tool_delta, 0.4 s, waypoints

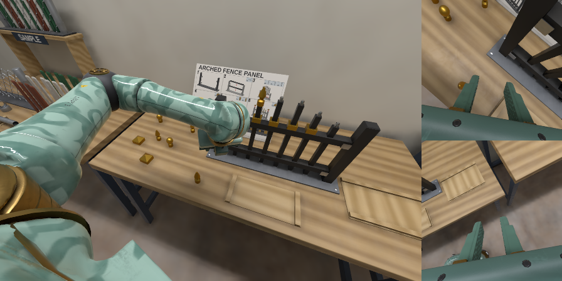R 548 157 -108, 29 86 41, 82 0 -58, 28. L 15 384 371, -8 87 49, 99 0 15, 42. Base. Head 35 44. Camera 551, 0 69 72, 100 0 0

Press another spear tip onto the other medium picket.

R500500500 L454433564516500473500 B500500500
